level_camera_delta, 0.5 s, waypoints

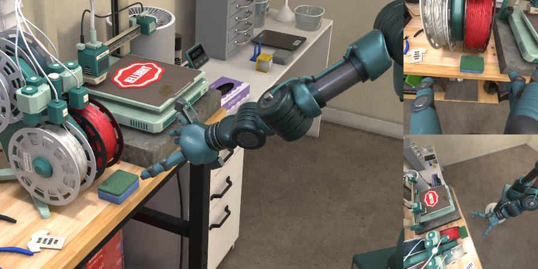R -69 802 1285, -74 54 40, 41 -11 91, 126, tips 0 -76 144, 35 103 129, 12 74 147, -12 74 147, -35 103 129. Camera 960, 1 50 86, 100 -2 0

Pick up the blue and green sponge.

R441548544500507489500t500500500i500500500l500500500
